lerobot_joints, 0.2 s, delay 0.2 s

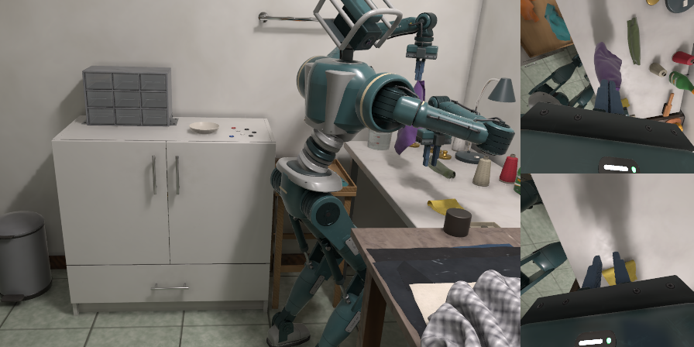R joints 73 43 -80 129 79 -97 7, 330 -134 881, 1 -1 -100, 98 -21 1, 21. L joints 121 30 -90 92 -62 104 -70, 426 108 1142, 0 -1 -100, 70 -71 1, 1. Torso joints 349. Base. Camera -842 -1400 1416, 36 87 -35, 93 -37 4
{"right_j1.pos": 73.3, "right_j2.pos": 43.5, "right_j3.pos": -79.8, "right_j4.pos": 129.4, "right_j5.pos": 79.4, "right_j6.pos": -96.8, "right_j7.pos": 6.6, "right_grip.pos": 19, "left_j1.pos": 120.7, "left_j2.pos": 29.6, "left_j3.pos": -89.6, "left_j4.pos": 91.5, "left_j5.pos": -62.3, "left_j6.pos": 104.0, "left_j7.pos": -70.0, "left_grip.pos": 1, "t1.pos": 348.5, "forward.pos": 0.0, "left.pos": 0.0, "turn_left.pos": 0.0}

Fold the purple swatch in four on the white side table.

{"right_j1.pos": 73.3, "right_j2.pos": 43.5, "right_j3.pos": -79.8, "right_j4.pos": 129.4, "right_j5.pos": 79.4, "right_j6.pos": -96.8, "right_j7.pos": 6.6, "right_grip.pos": 19, "left_j1.pos": 120.7, "left_j2.pos": 29.6, "left_j3.pos": -89.6, "left_j4.pos": 91.5, "left_j5.pos": -62.3, "left_j6.pos": 103.9, "left_j7.pos": -70.0, "left_grip.pos": 0, "t1.pos": 348.5, "forward.pos": -0.1, "left.pos": 0.0, "turn_left.pos": 0.0}
